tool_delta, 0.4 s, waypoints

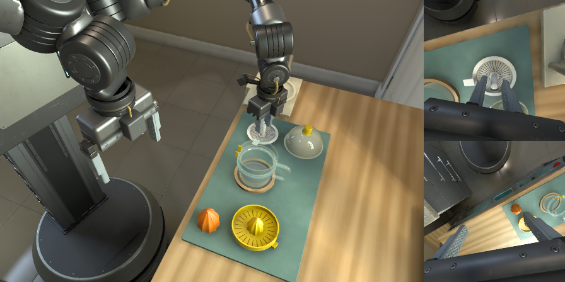R -146 456 367, 0 100 0, 63 0 77, 110. L 151 712 678, 0 100 0, 75 0 66, 29. Base. Camera 762, 0 76 66, 100 0 0

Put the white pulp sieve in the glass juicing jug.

R500500500 L500500510500500500498 B500500500
